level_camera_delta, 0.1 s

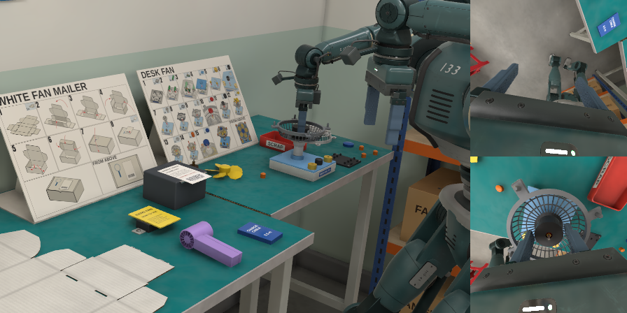R 235 551 1891, 1 100 1, 11 -1 99, 58. L 291 335 1185, 0 100 0, -13 0 99, 110. Base. Camera 679, 3 33 94, 100 -8 0

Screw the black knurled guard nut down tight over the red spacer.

R500500500500467500460 L500500500 B500500500
